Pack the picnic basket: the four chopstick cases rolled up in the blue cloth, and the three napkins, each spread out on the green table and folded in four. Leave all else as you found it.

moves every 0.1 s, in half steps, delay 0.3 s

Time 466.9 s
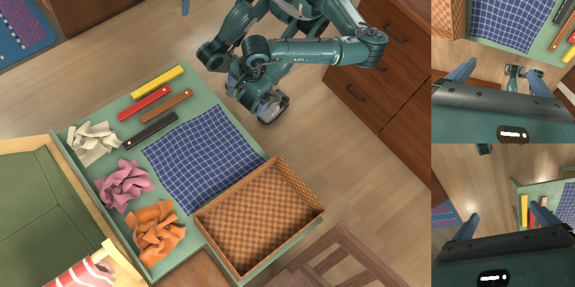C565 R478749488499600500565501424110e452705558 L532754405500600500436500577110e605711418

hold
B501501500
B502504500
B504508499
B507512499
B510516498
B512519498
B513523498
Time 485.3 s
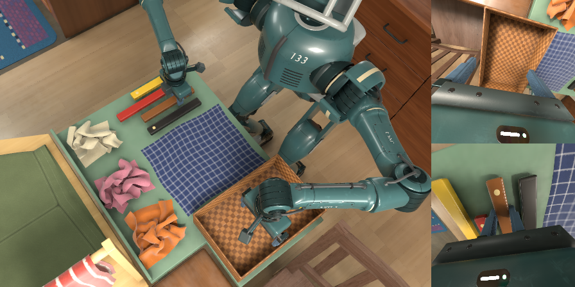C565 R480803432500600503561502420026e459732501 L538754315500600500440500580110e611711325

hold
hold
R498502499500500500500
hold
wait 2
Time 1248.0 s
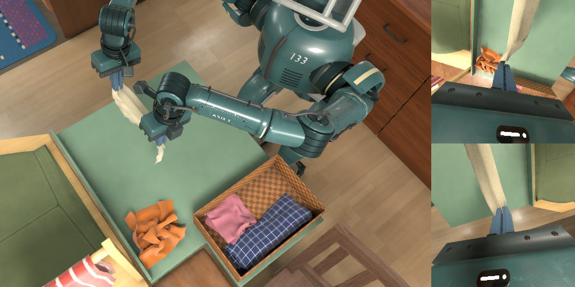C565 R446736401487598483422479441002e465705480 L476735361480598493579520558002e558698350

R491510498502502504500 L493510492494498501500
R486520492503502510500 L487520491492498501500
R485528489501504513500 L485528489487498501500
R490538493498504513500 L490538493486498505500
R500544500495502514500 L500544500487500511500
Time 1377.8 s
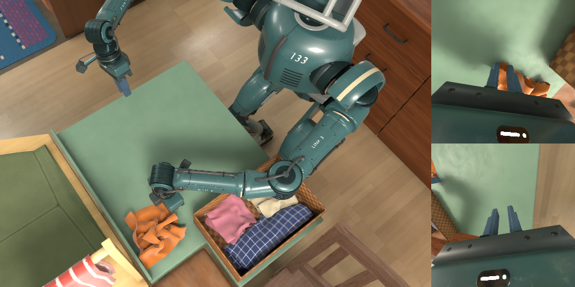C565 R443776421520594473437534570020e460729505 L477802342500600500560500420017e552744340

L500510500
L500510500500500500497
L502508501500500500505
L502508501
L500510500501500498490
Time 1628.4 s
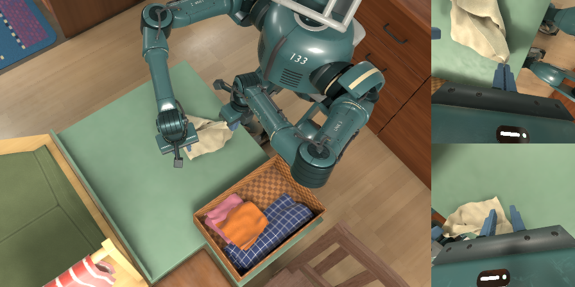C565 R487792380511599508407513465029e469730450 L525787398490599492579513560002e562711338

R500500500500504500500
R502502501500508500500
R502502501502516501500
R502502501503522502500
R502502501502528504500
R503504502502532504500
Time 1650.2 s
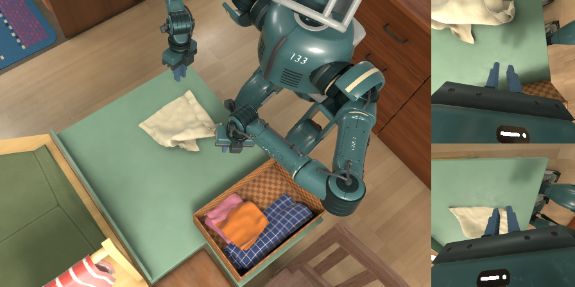C565 R483789445498598481564516575016e470726528 L521788379488599504599512503017e580722325

R497500498500496500500 L497500500
R492500494502492501496 L494500501501498498500
R485500487500486503500 L488500503501496496497
R478502479502478504500e489484477 L481502506501494496500
R472502474505472504500 L477504508501494496500e475492511
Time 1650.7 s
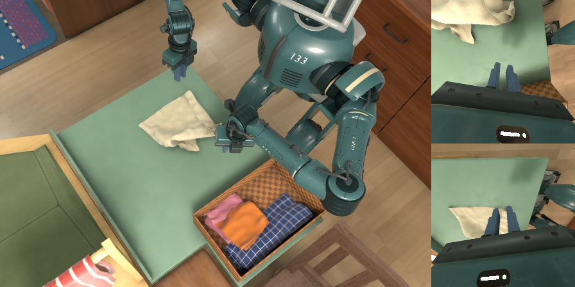C565 R483789444498598481564516575016e470726528 L521788379488599504599512504014e580722325

R470500470505470506497 L475504507501494496497
R470502470504468505500 L475504507499492494500
R471502472505466504500 L475506507499492494500
R472502470505466504500 L475506507501494496500
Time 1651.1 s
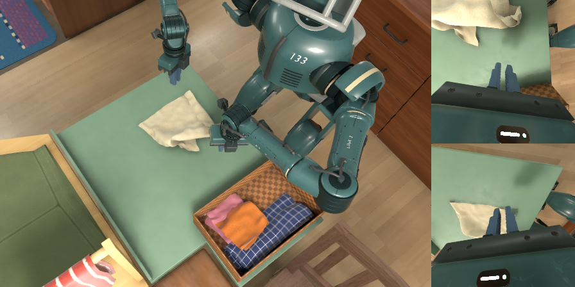C565 R478789440498598483551516585012e467723523 L517789380491600504599509507011e575722327

R474502468504468505500 L476508505501494496500
R474502468504468505500 L478508506500492497500
R475504469505468504503 L478508506500492497503
R475504469505468504503 L479508505500494497503
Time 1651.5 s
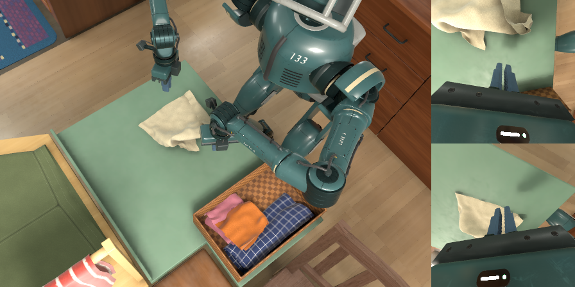C565 R472790434499599486528514595008e464721514 L512790382495600504599505513007e569722330

R475504469505468504490 L481508506497494498493
R475506469505466504500 L481508506497494498500
R478508469505466504500 L481510506498494499500
R479510467503468502500 L481512506500494500500
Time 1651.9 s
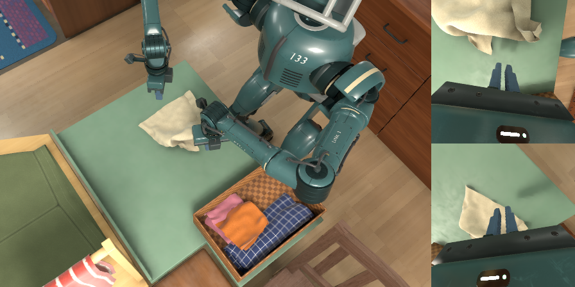C565 R467790427499599489504511599011e462720506 L507791383497600504598502518010e564723332

R480514466504468501500e495500456 L481512506498494499500
R480518466506466502500 L482514504498496499500
R480518466505466504500 L482516504498496499500
R483522465504468501500 L484516505498494499500
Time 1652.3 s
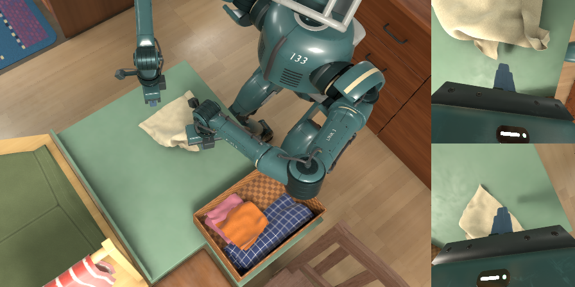C565 R462792420499600493478507597000e460721497 L503793384499600502597501523000e559724335

R485524467504468501500 L485516507498494499500
R488522469504470501500 L486514502
R489516475503474500500 L489512502500496500500
R491512481503482500500 L492510501
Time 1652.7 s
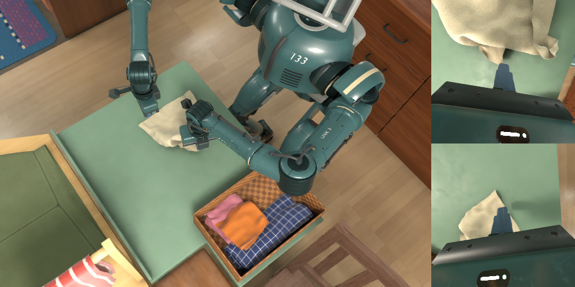C565 R458796412500600497455503589000e459722487 L499797385500600501596500526000e555726338

R494508488502490501500 L495506504
hold
L500500500
R500500500
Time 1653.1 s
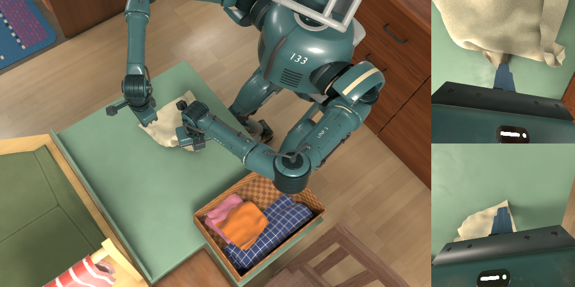C565 R456800406501600500438500579000e459725479 L497799386500600500596499529000e553728340

hold
L500502500
R500504500 L500506500
R500510500 L500510500
R500512500 L500512500
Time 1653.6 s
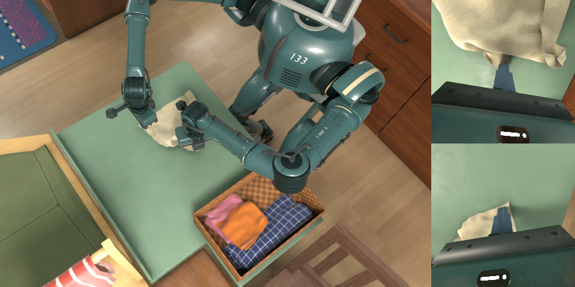C565 R455801406500600500437500578000e459726478 L496800386500600500596500529000e553728340

R500510500 L500512500
R500510500 L500512500
R500510500 L500512500
L500512500
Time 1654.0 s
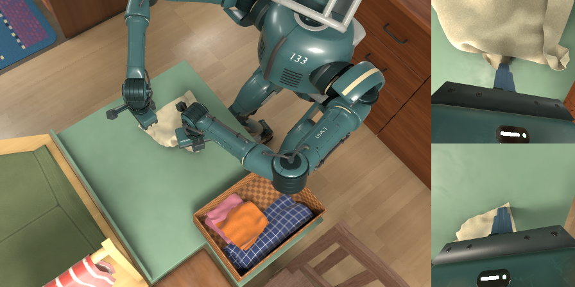C565 R455802406500600500437500578000e459726478 L496802386500600500596500529000e553729340

hold
R500508500 L500510500
L500510500500500500500
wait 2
L498510496501504498500
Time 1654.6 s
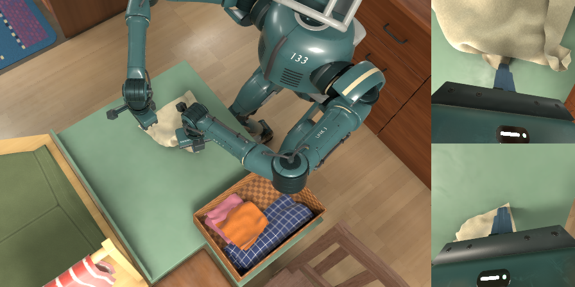C565 R455803406500600500437500578000e459727478 L496802386500600500596500529000e552729340

R498506499 L495508486501510498500
R498506499500498500500 L491506478500516500500
R497506498 L492506474500518500500
L493506475500518500500
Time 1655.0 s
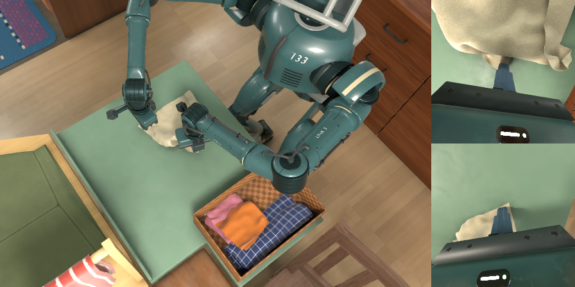C565 R455803406500600500437500578000e459727478 L496802386500600500596500527000e552730340

R497504500 L493506475500518500500
R497504500 L491506476500518500500
R496506499 L491506476500518500500
L492506474500518500500
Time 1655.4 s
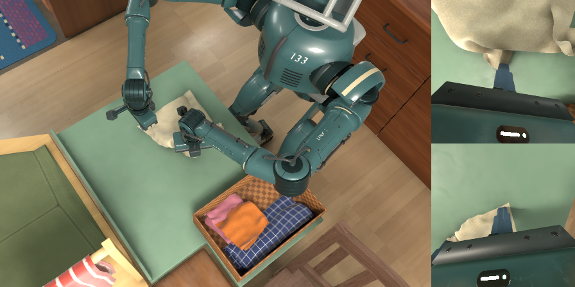C565 R455803405500600500437500577000e459727477 L494802381500600500599500514000e554730339

R497504500 L492506474498518499500
R497506500 L491506476498516499500
R496506499 L492506477500516500500
R496506499 L492506477500518500500
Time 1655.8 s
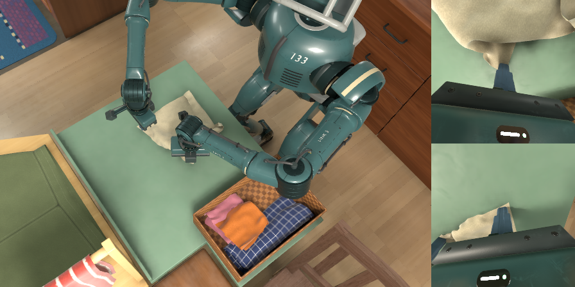C565 R455803405500600500437500577000e459727477 L493802376500600501600500501000e555731338

R496506499 L489506477500518500500
R494504498 L487506478500518500500
R490506497 L485506479500518500500
R490506497 L483506483500518500500
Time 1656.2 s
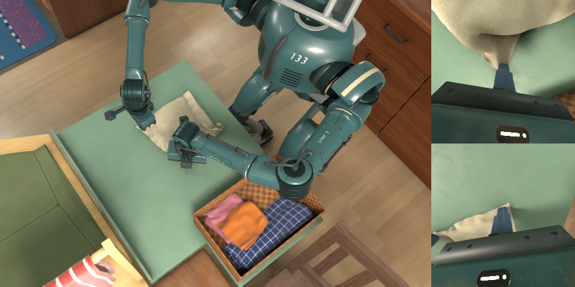C565 R454803405500600500437500577000e459727477 L491802371500600500599500488000e555732337

R491506496 L481506481500518500500
R491506496 L481506481500518500500
R491506496 L482506484500518500500
R488506496 L482506484499518502500
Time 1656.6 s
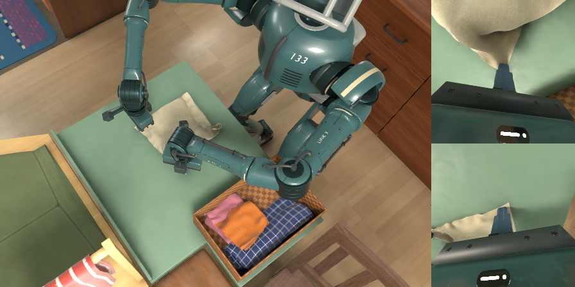C565 R452803404500600500437500577000e459727476 L488802367500600501597500475000e555733337

R486506495 L482506484499516502500
R485506494 L480506483500514500500
R484506491 L479506485498512499500
R482506491 L478506486500512500500
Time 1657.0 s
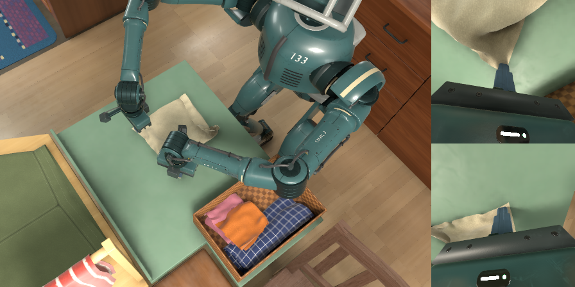C565 R450803403500600500437500577000e459728475 L484802364499600500593501463000e553734338

R482506491 L479506487500512500500
R480506490 L479506487500510500500
R481506489 L478506489500510500500
R483506490 L479506487500512500500
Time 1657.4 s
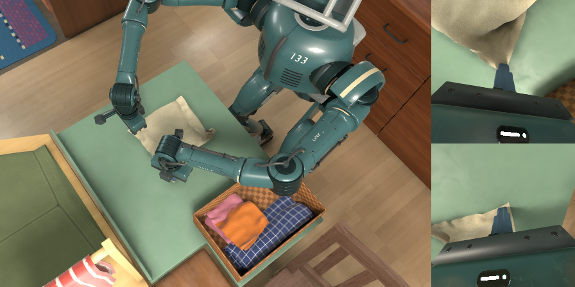C565 R447803402500600500437500577000e460729473 L480802361500600500589500455000e551736341

R482506491 L479506487500512500500
R482506491 L478506486500510500500
R480506490 L478506486500510500500
R480506490 L479506487500512500500
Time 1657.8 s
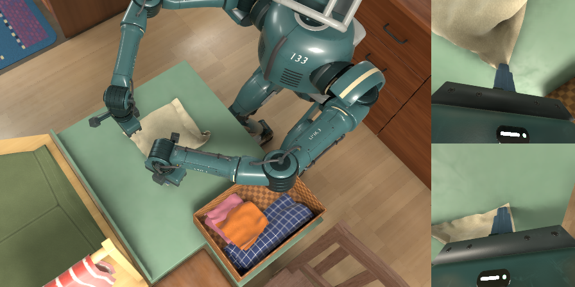C565 R443802399500600500437500577000e460730470 L475802359500600500585500448000e548737343

R482506491 L479506487500512500500
R486506492 L483506490500508500500
hold
hold
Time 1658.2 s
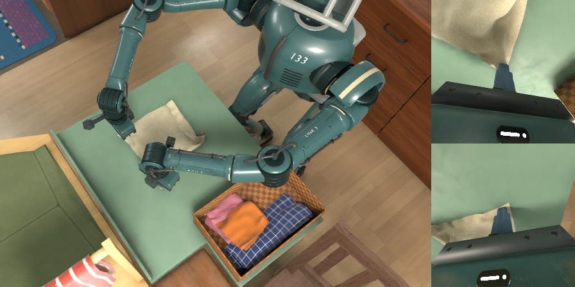C565 R439802397500600500437500577000e461731467 L471802356500600500581500441000e545738347

hold
L500500500
L502490501500498500500
L503472502499494502500
L506458505499488502510
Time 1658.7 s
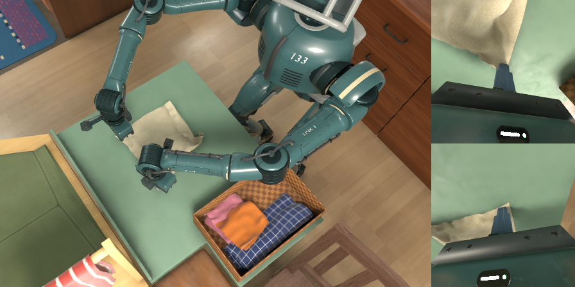C565 R438802396500600500437500577000e461732466 L469802355500600500579500439000e543739349

L513462512500478500507
L523472519501470498508
L525478523501466498500e513476485
L525482526500464500503
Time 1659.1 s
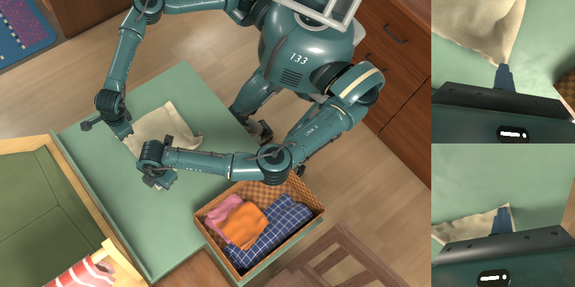C565 R438802396500600500437500577000e461732466 L470797356499600500582501443000e545736347

L525488526498462499500
L525490526501462498500
L524492528501464498500
L524494528500466500504
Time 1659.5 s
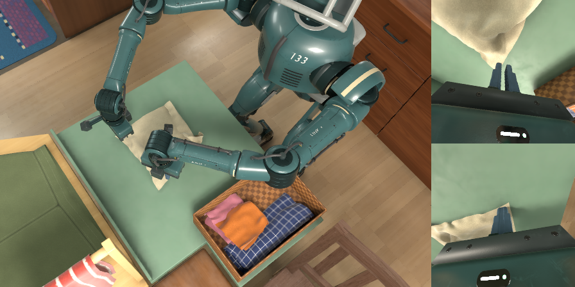C565 R438802396500600500437500577000e461732466 L475791361499600500593501464009e548731344

L525494526500464500500
L525496526501464498500e510488493
L524498528501464498500e508484496
L524498528501464498500
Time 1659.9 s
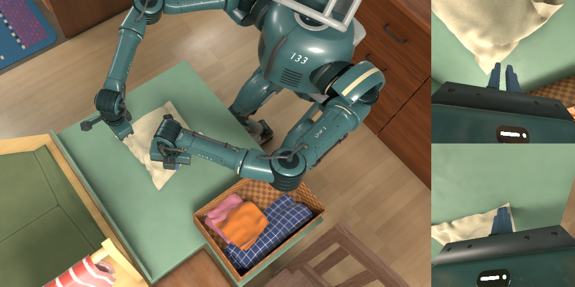C565 R438802396500600500437500577000e461732466 L480790366500600499599500488013e551729341

L523498527500464500500
L522500528500464500504
L522502528500464500500
L522502528501464498500
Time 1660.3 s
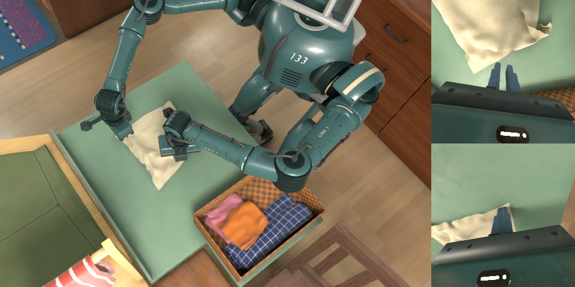C565 R438802396500600500437500577000e461732466 L486789373500600500598500519013e553726340

L520502530501464498500
L521502533500464500500
L519504531500464500500e499486504
L519504531501464498503
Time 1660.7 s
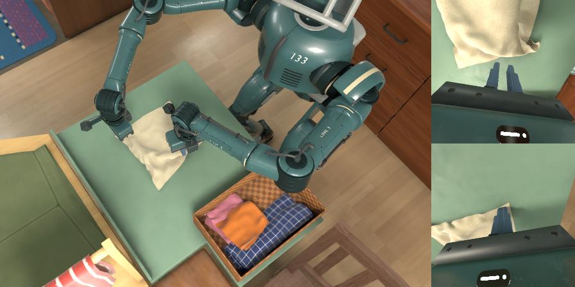C565 R438802396500600500437500577000e461732466 L491789379500600499590501544017e554725339

L518504533501464498500
L518506533500464500503
L518508533500464500500
L518508533501466498500
